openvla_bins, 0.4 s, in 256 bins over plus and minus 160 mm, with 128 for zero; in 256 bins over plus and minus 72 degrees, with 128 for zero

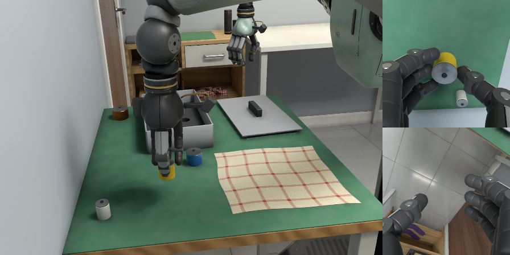R 193 -248 1358, 4 91 41, -77 29 -57, 46, tips 0 -33 145, 23 31 146, 0 31 146, -23 31 146. L -49 67 733, 3 91 41, -4 41 -91, 28, tips 0 22 145, 23 -17 146, 0 -24 147, -23 -17 146. Base. Camera 449, -4 -91 -41

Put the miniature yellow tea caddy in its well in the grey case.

128 128 128 128 128 128 95 128 128 128 128 128 128 128 128 128 128 128 128 121 88 189 128 128 128 28 128 130 128 128 126 128 128 127 129 128 126 128 128 128 128
